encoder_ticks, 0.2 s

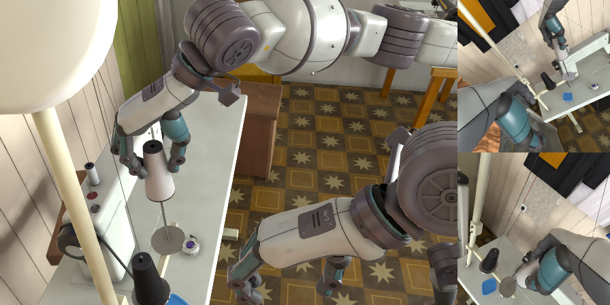R joints 132 -6 -78 30 -113 74 -147, 1014 130 1212, 1 -1 -100, 100 7 1, 32, tips 21 31 153, 30 81 155, 6 84 154. L joints 124 56 -70 92 74 -83 29, 822 352 1199, -1 2 -100, -100 9 1, 70, tips 21 -13 153, 30 -103 154, 6 -103 154. Torso joints 404. Camera 915 603 1661, -4 -74 -67, -100 5 0
3553,1980,1159,2392,760,2895,370,32,21,31,153,30,81,155,6,84,154,3463,2690,1257,3100,2893,1103,2376,70,21,-13,153,30,-103,154,6,-103,154,404

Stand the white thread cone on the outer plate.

3561,1977,1133,2392,792,2885,374,17,23,48,149,30,70,152,6,78,152,3469,2691,1252,3100,2896,1106,2377,70,21,-12,153,30,-104,154,6,-103,154,403
